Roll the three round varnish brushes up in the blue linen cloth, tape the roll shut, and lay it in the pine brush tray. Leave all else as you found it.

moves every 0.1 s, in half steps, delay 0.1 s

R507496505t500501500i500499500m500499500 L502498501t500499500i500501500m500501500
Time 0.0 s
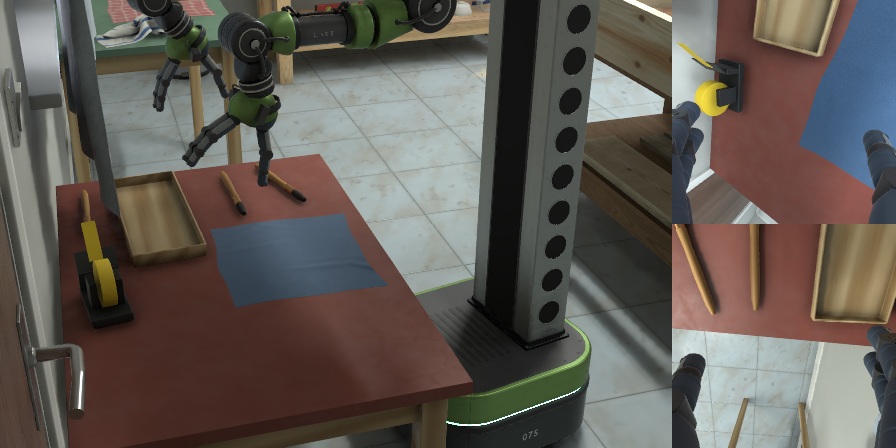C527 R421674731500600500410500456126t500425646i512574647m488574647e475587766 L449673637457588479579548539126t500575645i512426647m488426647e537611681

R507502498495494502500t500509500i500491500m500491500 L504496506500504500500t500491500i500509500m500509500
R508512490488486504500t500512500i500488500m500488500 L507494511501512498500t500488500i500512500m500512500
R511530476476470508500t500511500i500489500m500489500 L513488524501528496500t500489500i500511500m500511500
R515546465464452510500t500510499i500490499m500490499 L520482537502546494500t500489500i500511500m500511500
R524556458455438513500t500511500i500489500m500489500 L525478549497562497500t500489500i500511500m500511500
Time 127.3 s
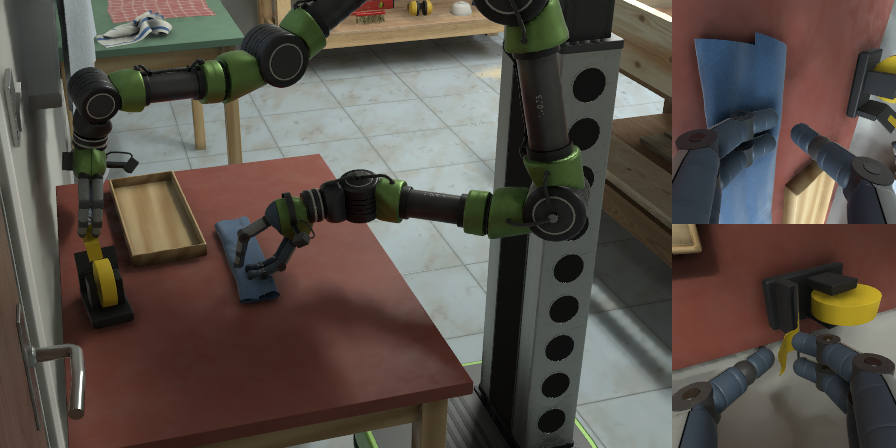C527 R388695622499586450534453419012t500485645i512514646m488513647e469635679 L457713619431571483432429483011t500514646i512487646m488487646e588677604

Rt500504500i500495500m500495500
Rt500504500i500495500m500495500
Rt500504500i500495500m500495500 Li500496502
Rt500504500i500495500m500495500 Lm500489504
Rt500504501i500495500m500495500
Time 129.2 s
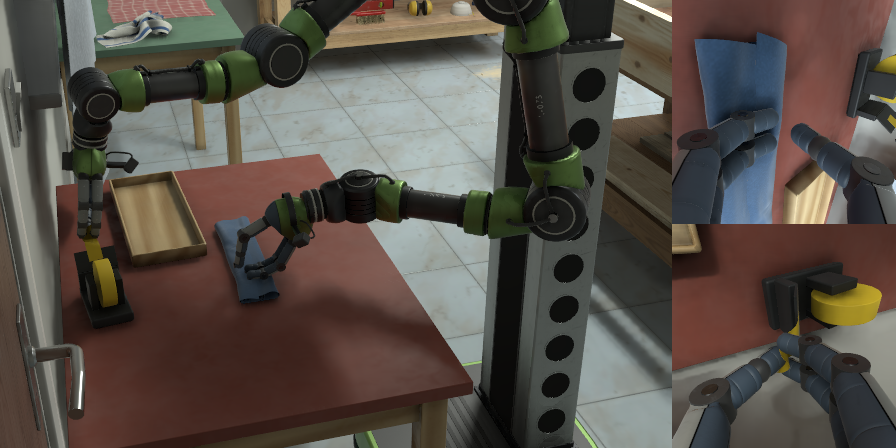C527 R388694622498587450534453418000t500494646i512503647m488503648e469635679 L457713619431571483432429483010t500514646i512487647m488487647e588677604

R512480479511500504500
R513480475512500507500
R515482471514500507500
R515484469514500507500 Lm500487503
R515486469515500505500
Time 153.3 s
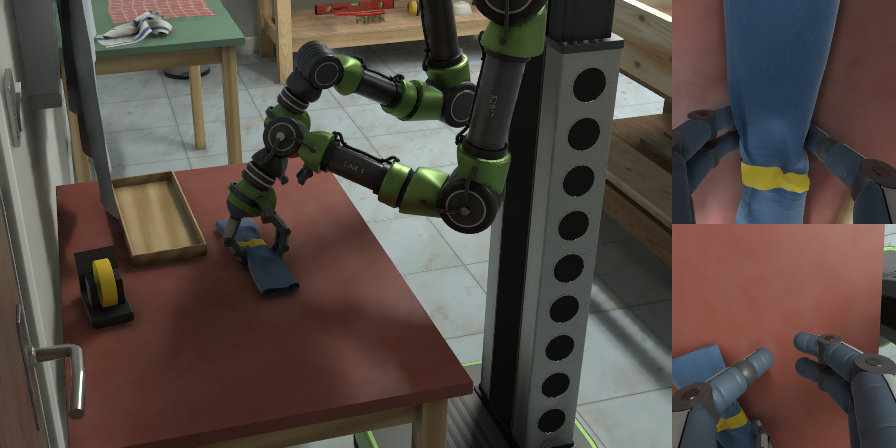C527 R475701688505600500599495516016t500483645i512516647m488516647e558677731 L458718639499600500407499464046t500520646i512457646m488457646e555679616

hold
Lt500494499
Lt500493499
Lt500493499
hold
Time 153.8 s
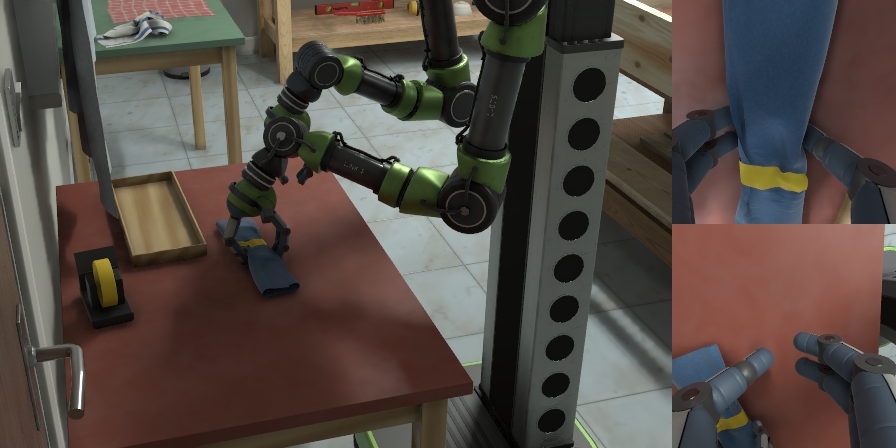C527 R475701688505600500599495516016t500483645i512516647m488516647e558677731 L458718639499600500407499464045t500518646i512456646m488456646e555679616

Lt500493499i500501500m500501500
Lt500493499m500501500
Lt500492499i500501500
Lt500496498
Lt500491496i500506500m500506500
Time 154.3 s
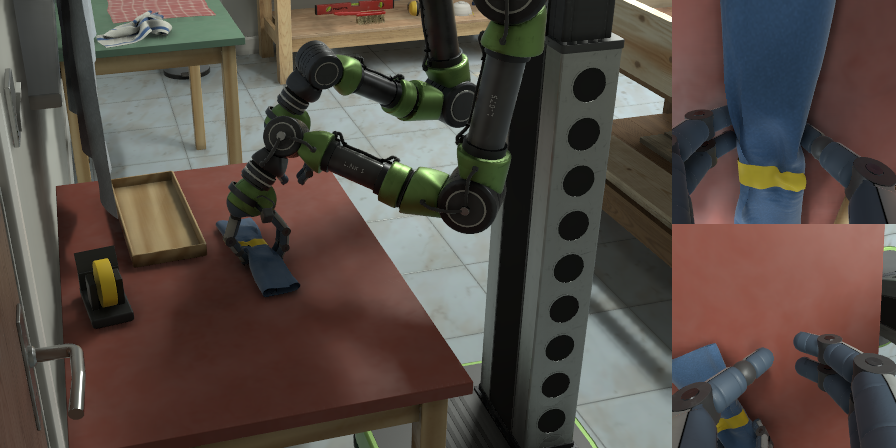C527 R475701688505600500599495516016t500483645i512516647m488516647e558677731 L458718639499600500407499464045t500517647i512455646m488455646e555679616

Lt500486494i500510500m500511500
Lt500483493i500513499m500514499
hold
hold
Lt500485494
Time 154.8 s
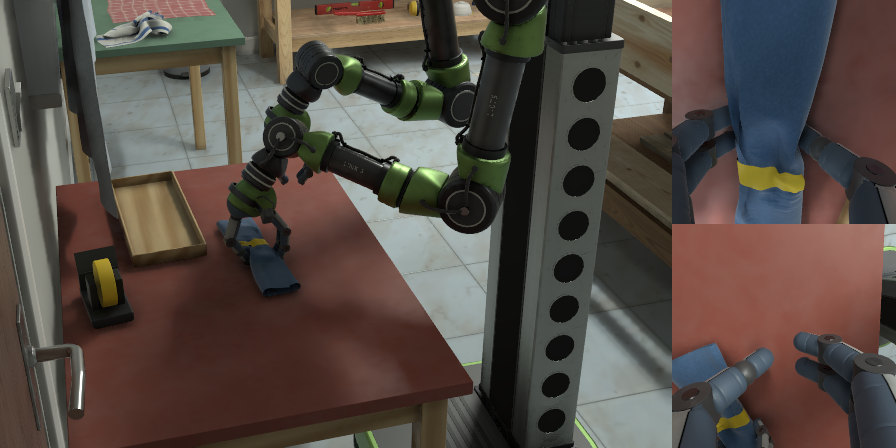C527 R475701688505600500599495516016t500483645i512516647m488516647e558677731 L458718639500600500407500464042t500515645i512456646m488456646e555679616

Lt500481492i500516499m500516499
Li500517499m500517499
Lt500480491
Lt500488495i500513498m500514498
Lt500492497i500511498m500512498
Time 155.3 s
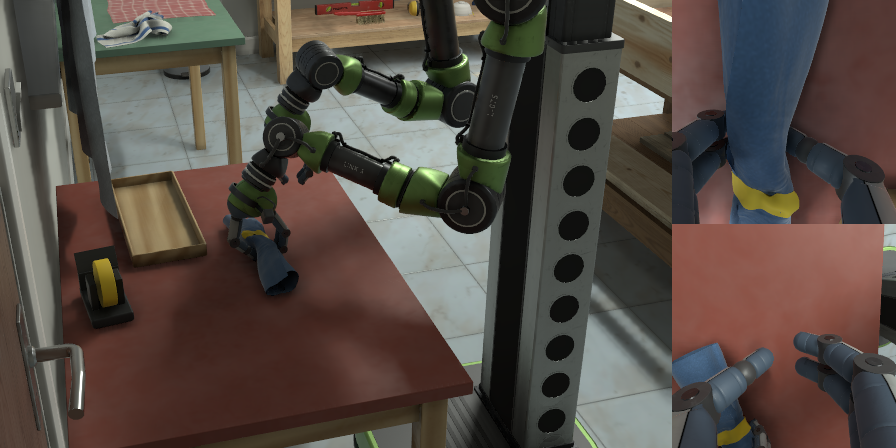C527 R475701688505600500599495516016t500483645i512516647m488516647e558677731 L459719639501600500406501465014t500499638i512468645m488467645e555679616

Lt500493499i500510499m500511499
Lt500493499i500509499m500510499
Lt500493498i500508499m500510499
Lt500492497i500508499m500511499
Lt500491496i500508498m500511498
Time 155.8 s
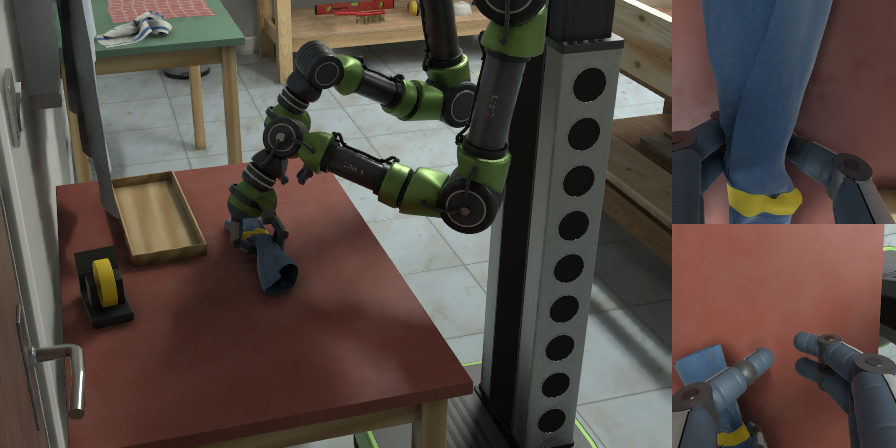C527 R475701688505600500599495516016t500483645i512516647m488516647e558677731 L459719639501600500406501465002t500494639i512476645m488473645e555679616

Lm500511498
Lt500492496i500508498m500510498
Lm500510498
hold
Li500509498
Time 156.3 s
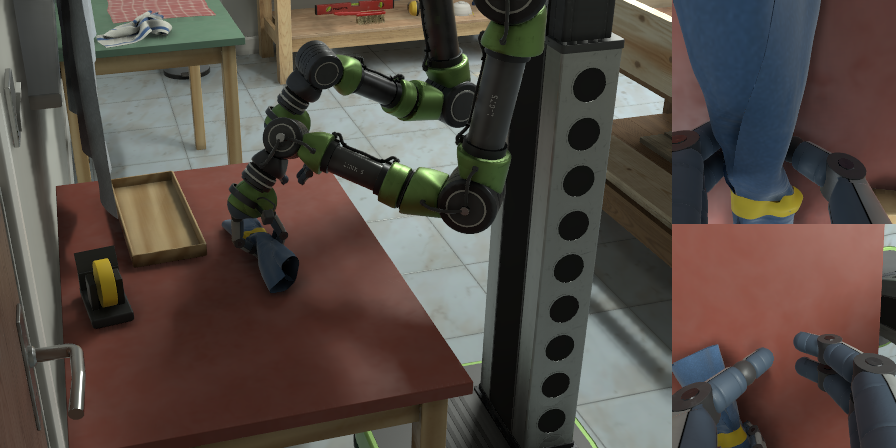C527 R475701688505600500599495516016t500483645i512516647m488516647e558677731 L459719639501600500407501465000t500491639i512477644m488477644e555679616

hold
Lt500493496
hold
hold
Lm500509498
hold
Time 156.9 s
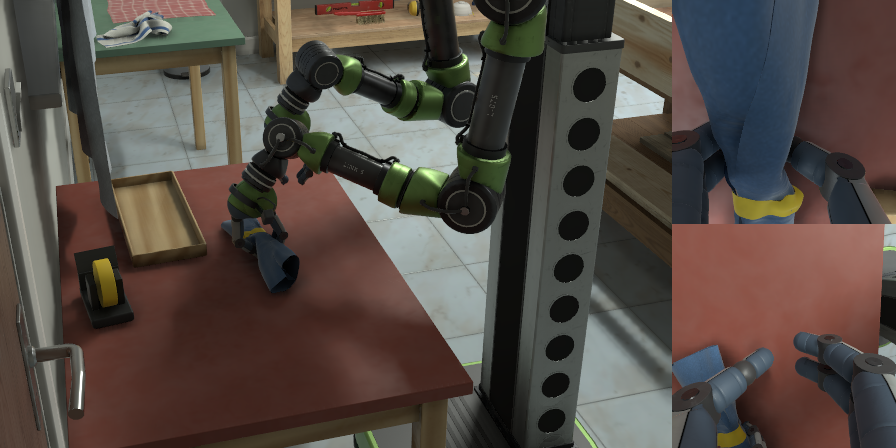C527 R475701688505600500599495516016t500483645i512516647m488516647e558677731 L459719639501600500407501464000t500491639i512477644m488478644e555679616

L501500498
L501488498
L500472500
L497444503i500509498
L491424507i500509498
L474420518499502502500
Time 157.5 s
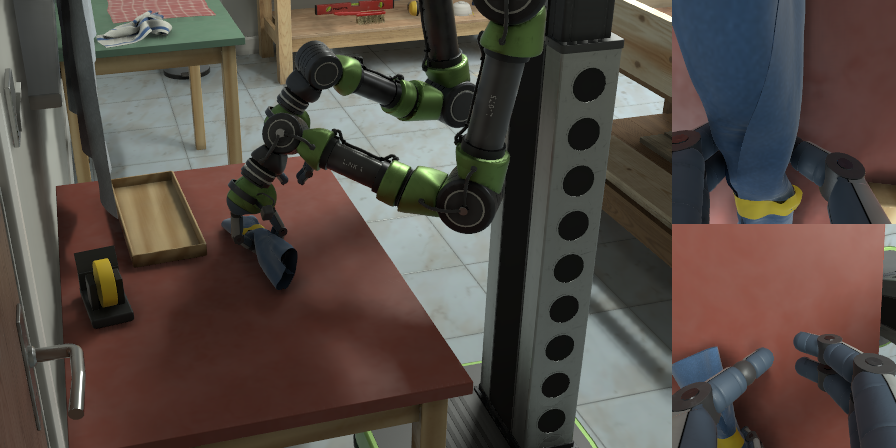C527 R475701688505600500599495516016t500483645i512516647m488516647e558677731 L458714639500600500407500464000t500491640i512478645m488478645e553679617

L461428526499502504500
L458446527m500509498
L466464522
L480480514
Li500509498
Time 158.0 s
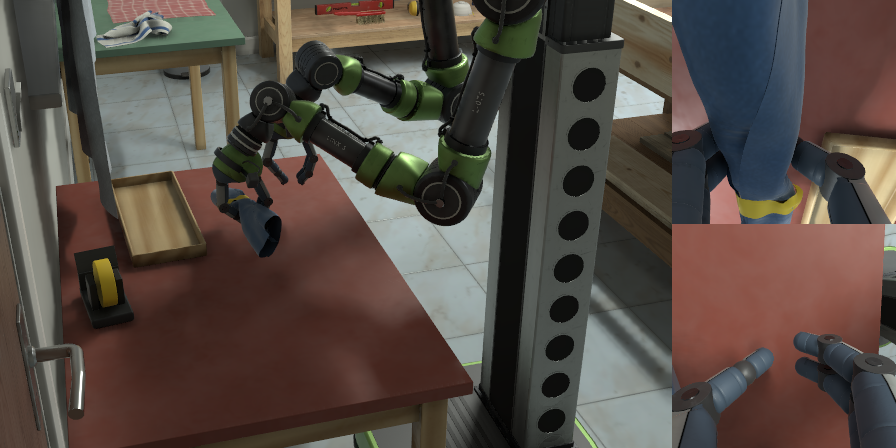C527 R475701688505600500599495516016t500483645i512516647m488516647e558677731 L451702643499600499406499465000t500491640i512478645m488478645e543677621

L499496502
hold
hold
Li500509497
hold
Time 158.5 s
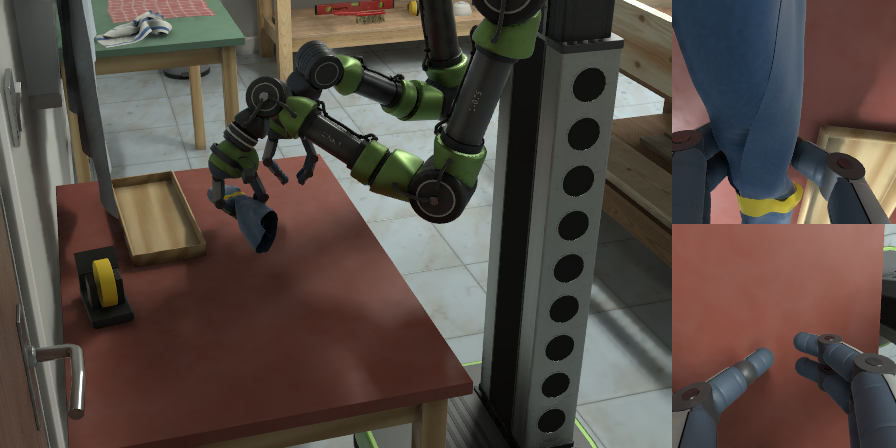C527 R475701688505600500599495516016t500483645i512516647m488516647e558677731 L450701644499600499406498465000t500491640i512478645m488479645e543676621

hold
hold
hold
hold
hold
hold
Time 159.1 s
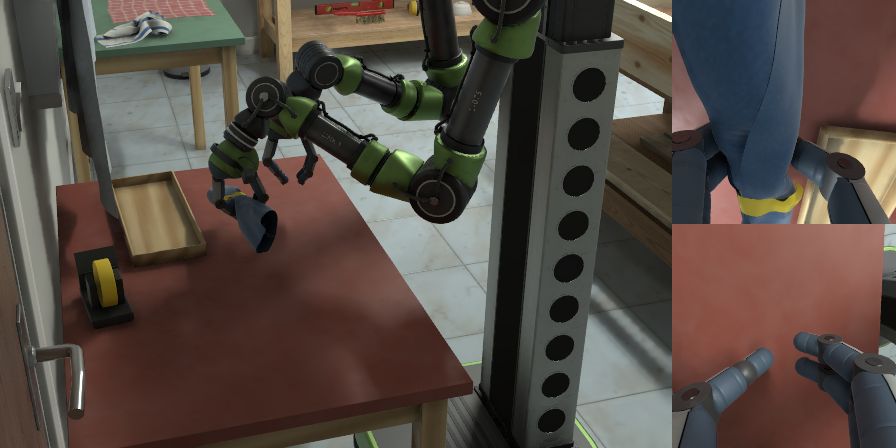C527 R475701688505600500599495516016t500483645i512516647m488516647e558677731 L450701644499600499406498465000t500491640i512478645m488479645e543676621

hold
hold
hold
hold
hold
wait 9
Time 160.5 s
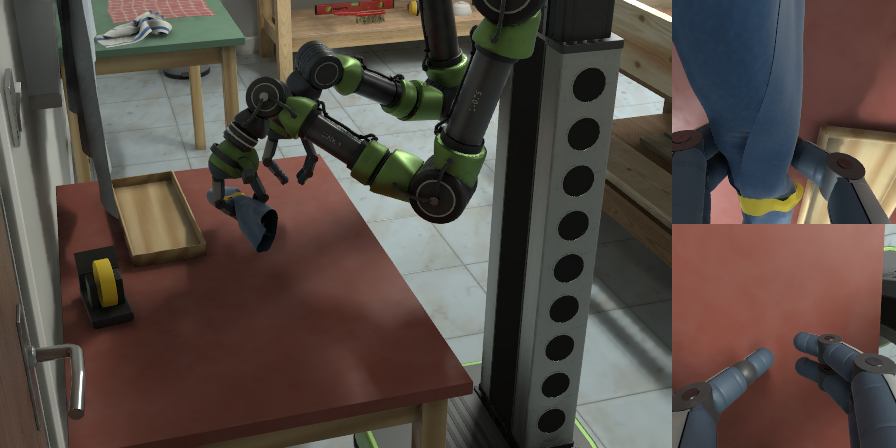C527 R475701688505600500599495516016t500483645i512516647m488516647e558677731 L450702644499600499406498465000t500491640i512478645m488479645e543676621

hold
hold
hold
hold
hold
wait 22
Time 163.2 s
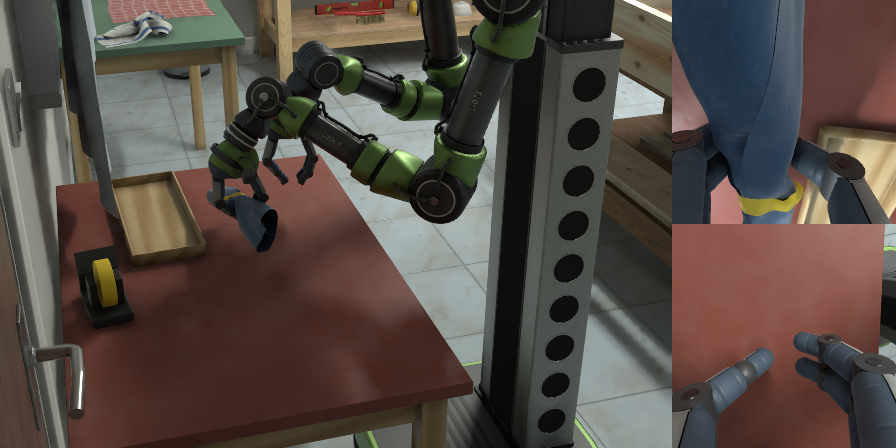C527 R475701688505600500599495516016t500483645i512516647m488516647e558677731 L450702644499600499406498465000t500491640i512478645m488479645e543676621

hold
hold
hold
hold
hold
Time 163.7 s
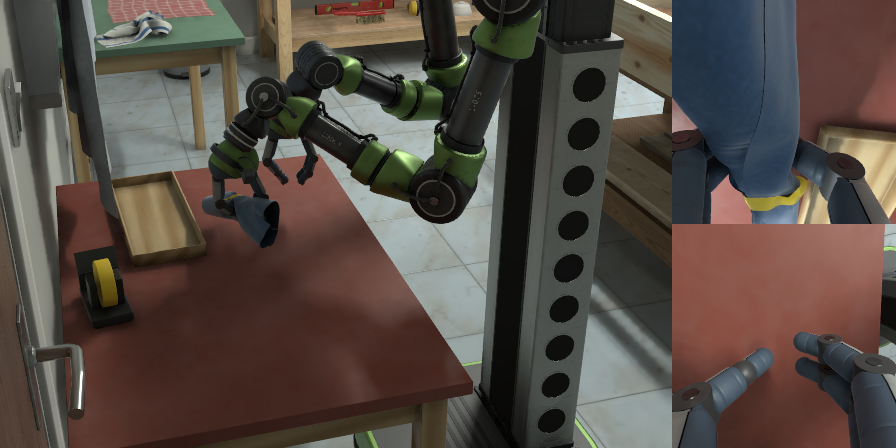C527 R475701688505600500599495516016t500483645i512516647m488516647e558677731 L450702644499600499406498465000t500491640i512479645m488479645e543676621

hold
hold
hold
hold
hold
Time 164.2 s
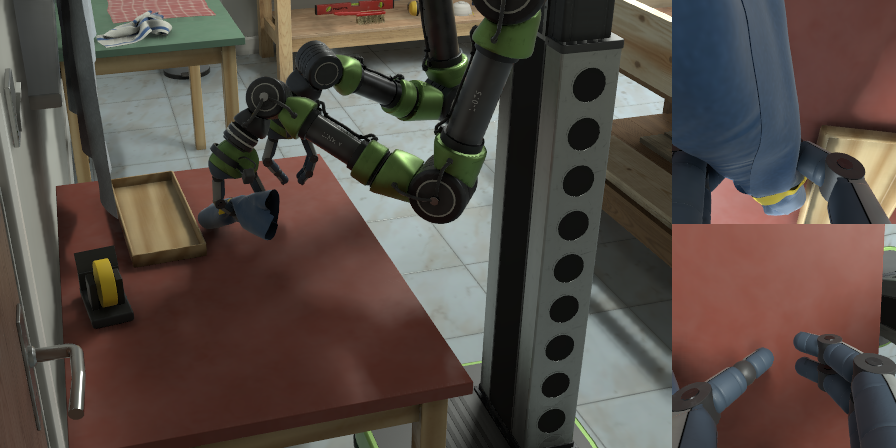C527 R475701688505600500599495516016t500483645i512516647m488516647e558677731 L450702644499600499406498465000t500491640i512479645m488479645e543676621

hold
hold
hold
hold
hold
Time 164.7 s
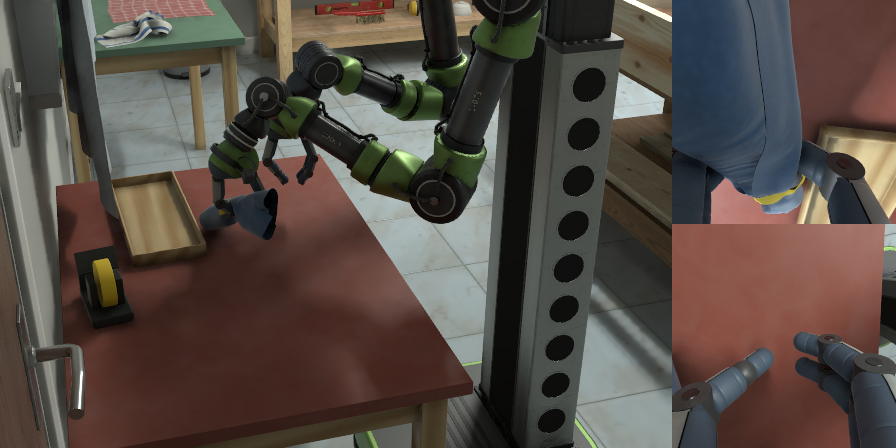C527 R475701688505600500599495516016t500483645i512516647m488516647e558677731 L450702644499600499406498465000t500491640i512479645m488479645e543676621

hold
hold
hold
hold
hold
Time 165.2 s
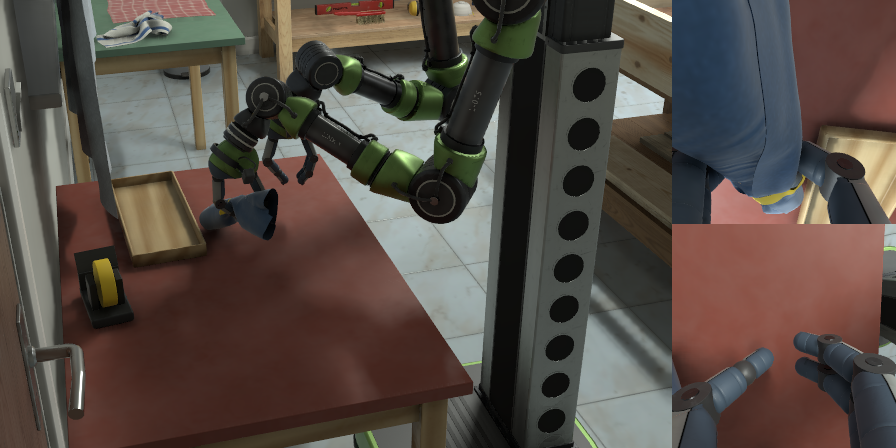C527 R475701688505600500599495516016t500483645i512516647m488516647e558677731 L450702644499600499406498465000t500491640i512479645m488479645e543676621

hold
hold
hold
hold
hold
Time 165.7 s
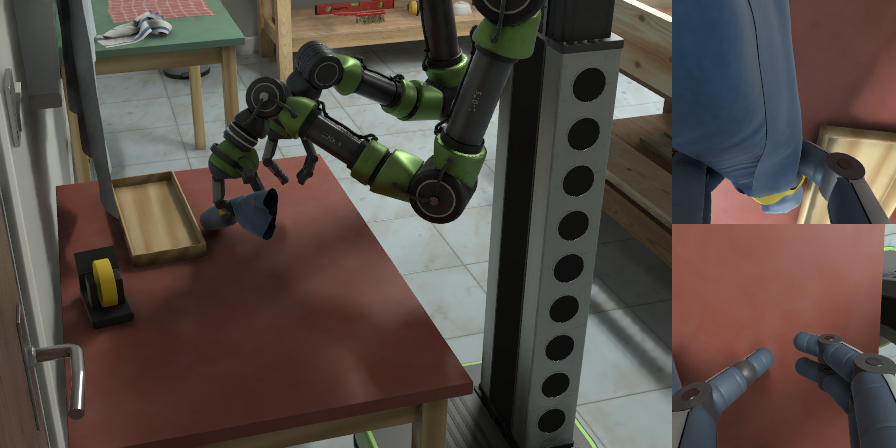C527 R475701688505600500599495516016t500483645i512516647m488516647e558677731 L450702644499600499406498465000t500491640i512479645m488479645e543676621

hold
hold
hold
hold
hold
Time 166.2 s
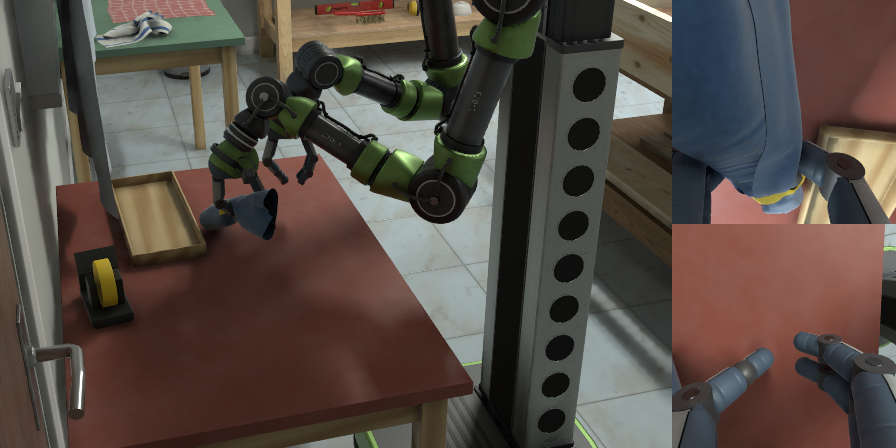C527 R475701688505600500599495516016t500483645i512516647m488516647e558677731 L450702644499600499406498465000t500491640i512479645m488479645e543676621

hold
hold
hold
hold
hold
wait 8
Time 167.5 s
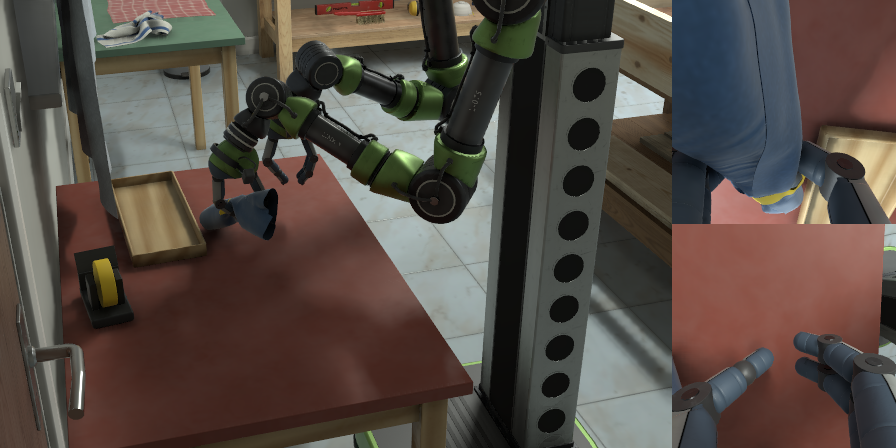C527 R475701688505600500599495516016t500483645i512516647m488516647e558677731 L450702644499600499406498465000t500491640i512479645m488479645e543676621

hold
hold
hold
hold
hold
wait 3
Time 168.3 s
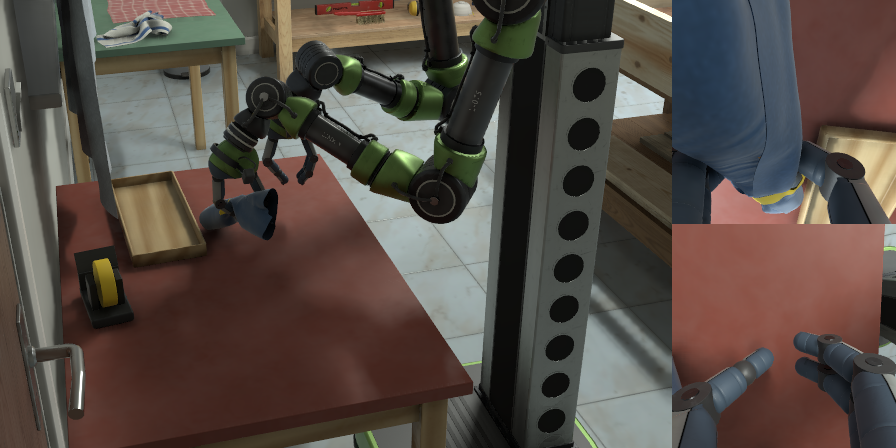C527 R475701688505600500599495516016t500483645i512516647m488516647e558677731 L450702644499600499406498465000t500491640i512479645m488479645e543676621

hold
hold
hold
hold
hold
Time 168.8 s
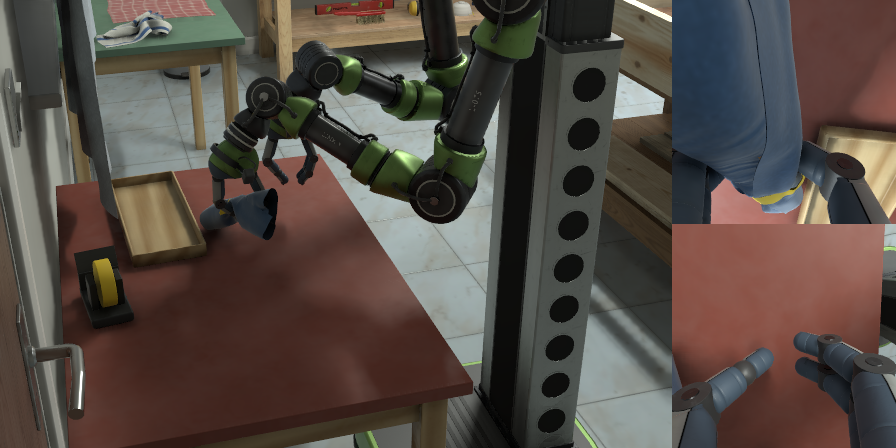C527 R475701688505600500599495516016t500483645i512516647m488516647e558677731 L450702644499600499406498465000t500491640i512479645m488479645e543676621

hold
hold
hold
hold
hold
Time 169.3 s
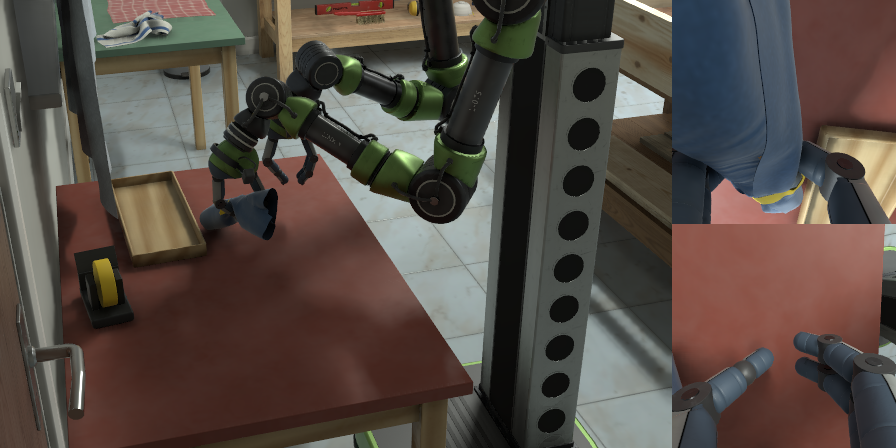C527 R475701688505600500599495516016t500483645i512516647m488516647e558677731 L450702644499600499406498465000t500491640i512479645m488479645e543676621

hold
hold
hold
hold
hold
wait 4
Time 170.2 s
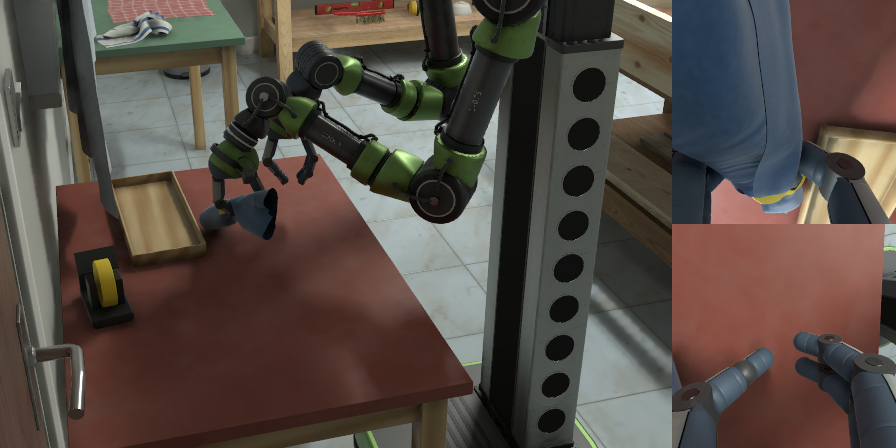C527 R475701688505600500599495516016t500483645i512516647m488516647e558677731 L450702644499600499406498465000t500491640i512479645m488479645e543676621

hold
hold
hold
hold
hold
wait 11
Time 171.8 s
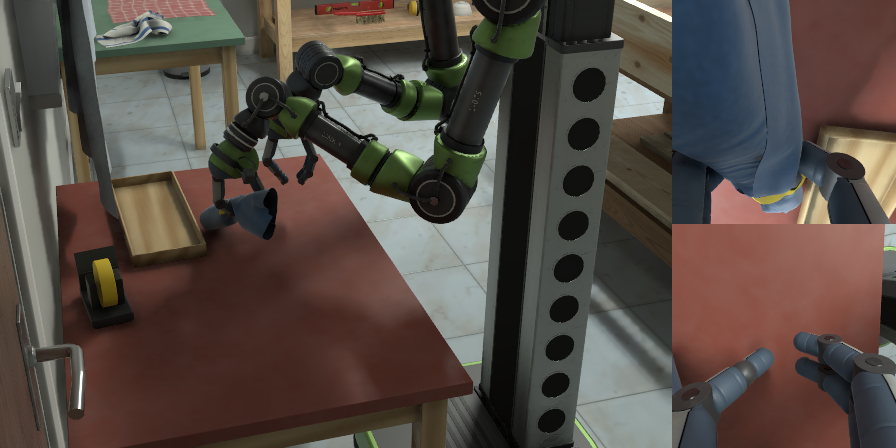C527 R475701688505600500599495516016t500483645i512516647m488516647e558677731 L450702644499600499406498465000t500491640i512479645m488479645e543676621

hold
hold
hold
hold
R491498495499500502500t500498500i500502500m500502500
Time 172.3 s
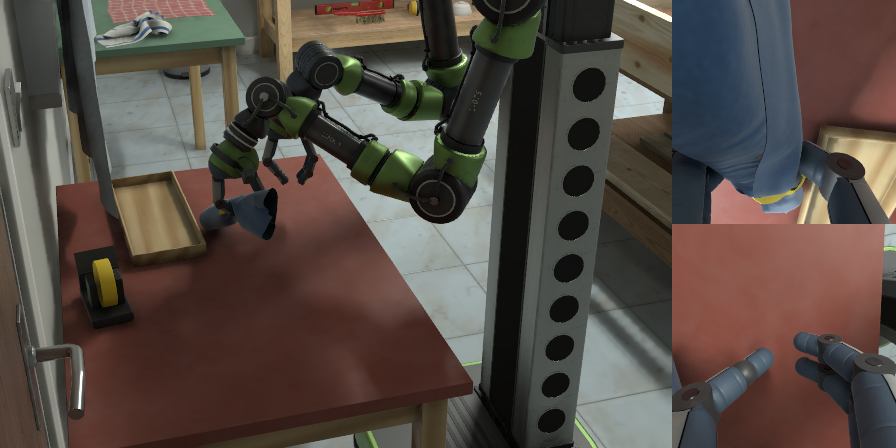C527 R475701688505600500599495516016t500483645i512516647m488516647e558677731 L450702644499600499406498465000t500491640i512479645m488479645e543676621

R477498487497502503500t500490500i500510500m500510500
R455498473493504508500t500482500i500518500m500518500
R432496460488506510500t500482500i500518500m500519500
R416496450484506513500
R405494444484506515500
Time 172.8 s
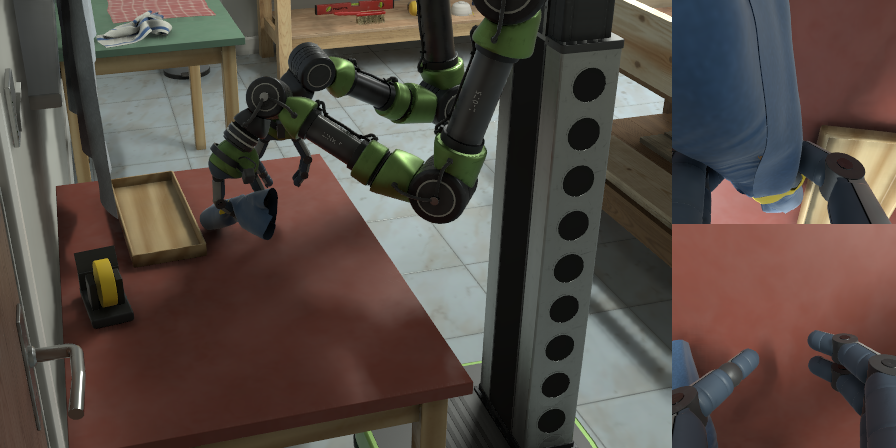C527 R467700683501600496599499514050t500466645i512533647m488533647e551679726 L450701644499600499406498465000t500491640i512479645m488479645e543676621

R402494441483506517500
R402496441483506517500
R410506444485506518500
R420516450486506516500
R446532461491504514500
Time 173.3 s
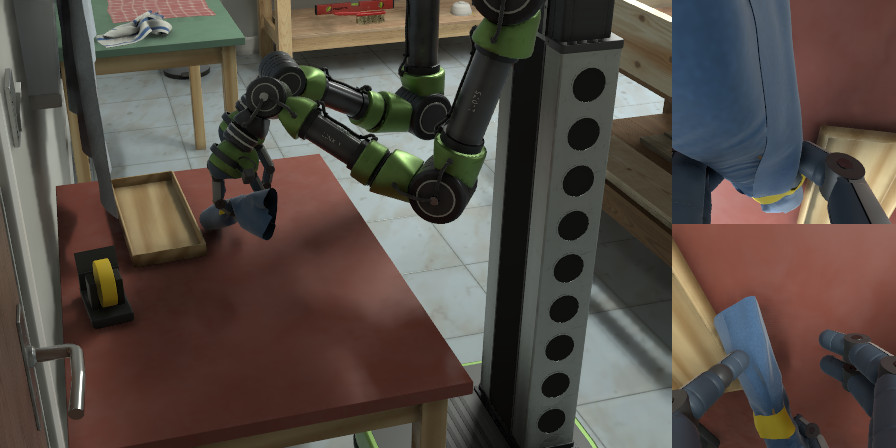C527 R446701671490598485599511509057t500462645i512536647m488537647e539680719 L450702644499600499406498465000t500491640i512479645m488479645e543676621

R471544474494502511500
R491552484
R500554489498500506500
R503548492
R503540492499500504500
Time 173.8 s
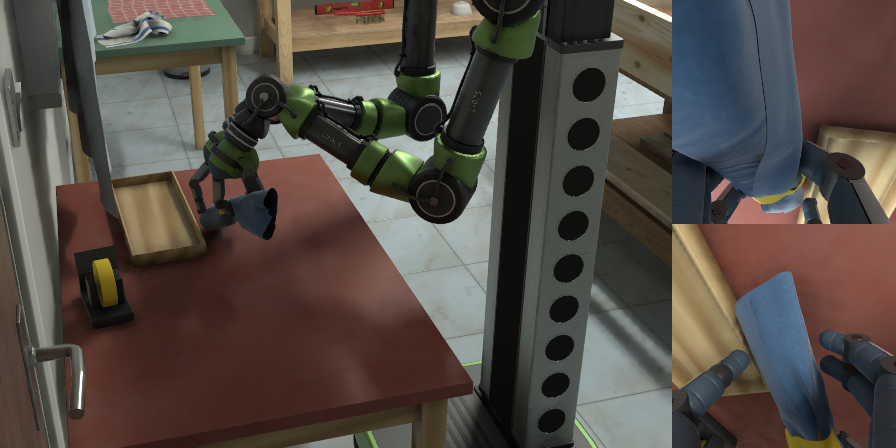C527 R441710667484597482598517507057t500462645i512536647m488537647e540680720 L451701644499600499406498465000t500491640i512479645m488479645e543677621

R502528494
R503518497
R503510499
hold
hold
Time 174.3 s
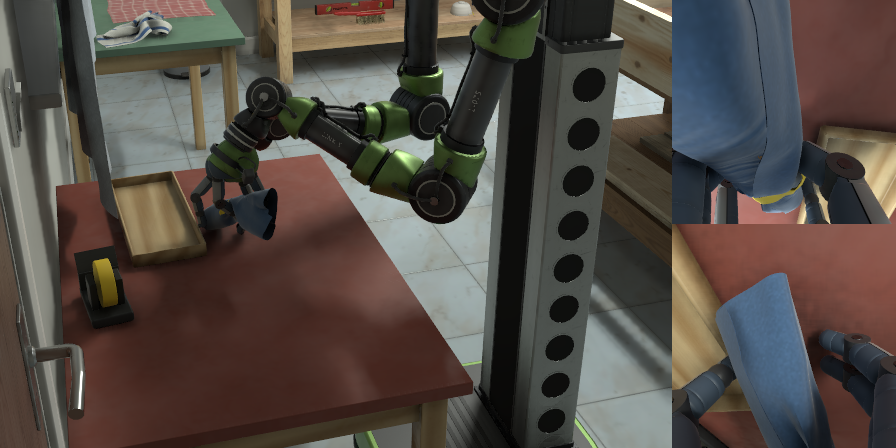C527 R441715666483597481598519507057t500462645i512536647m488537647e541680721 L450702644499600499406498465000t500491640i512479645m488479645e543676621

Rt500504500i500495500m500496500
Rt500512500i500488500m500488500
Rt500512500i500488500m500488500
Rt500512500i500487500m500488500
Rt500512500i500487500m500487500
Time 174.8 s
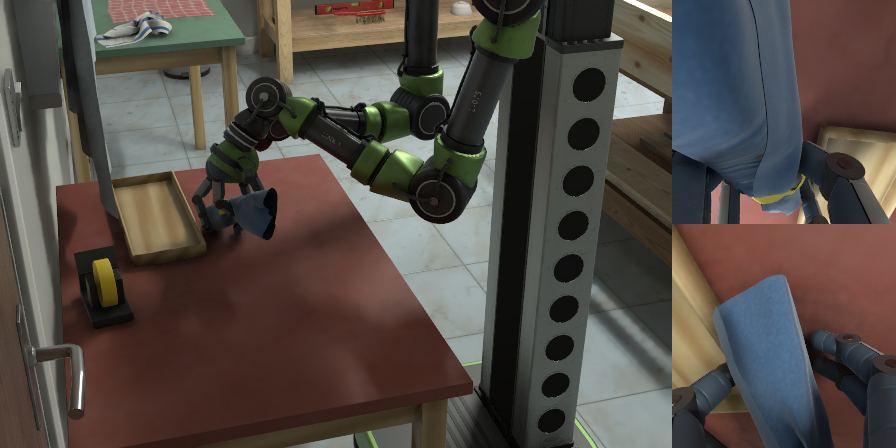C527 R441715666483597481598519507037t500473645i512526647m488527647e541680721 L450702644499600499406498465000t500491640i512479645m488479645e543676621

Rt500502499i500497499m500498499
Rt500506498i500495498m500495498
Rt500509497i500493497m500493497
Ri500492498m500492498
hold
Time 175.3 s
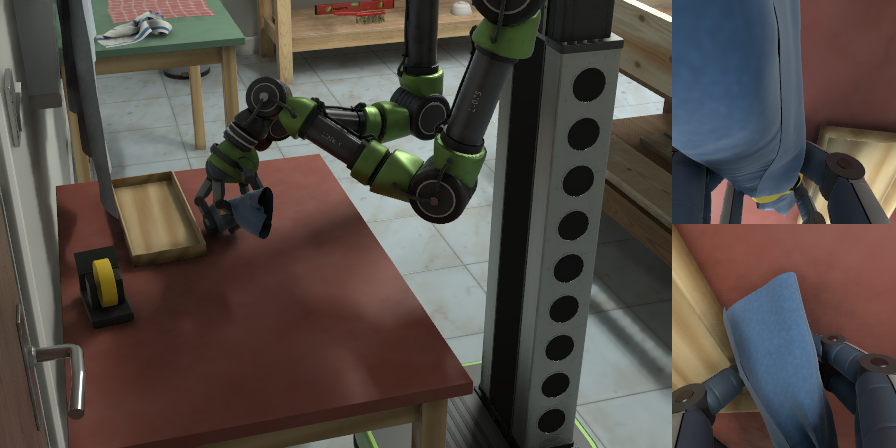C527 R441715666483597481598519507015t500484643i512515645m488517645e541680721 L450702644499600499406498465000t500491640i512479645m488479645e543676621

Rm500497500
Rt500502500i500498500m500498500
Rt500502500i500498500m500498500
Rt500502500m500498500
Rt500502500i500498500m500498500
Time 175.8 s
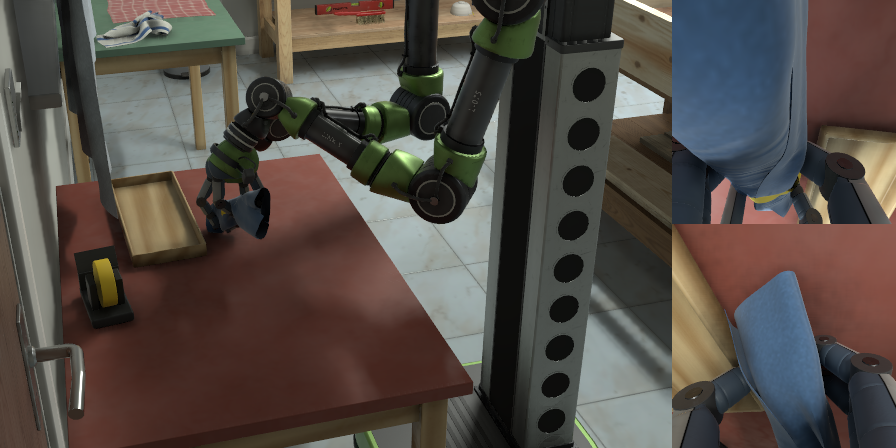C527 R441715666483597481598519507005t500489643i512510644m488512644e541680721 L450702644499600499406498465000t500491640i512479645m488479645e543676621

hold
Rt500500501
R503498499t500499501i500501501m500501501
Rt500498501
Rt500498501i500502501m500502501
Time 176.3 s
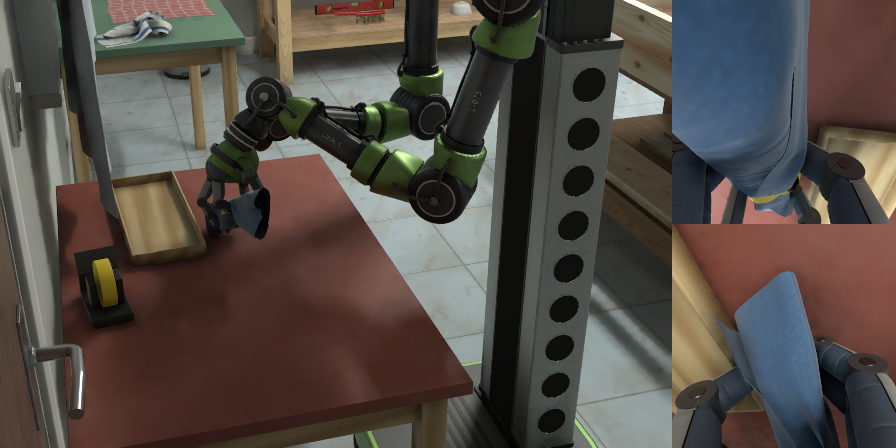C527 R441715666483597481598519507004t500489644i512510645m488511645e541680721 L450702644499600499406498465000t500491640i512479645m488479645e543676621

Rt500498501m500501501
Rt500498501m500501501
Ri500501501m500501501
hold
hold
hold
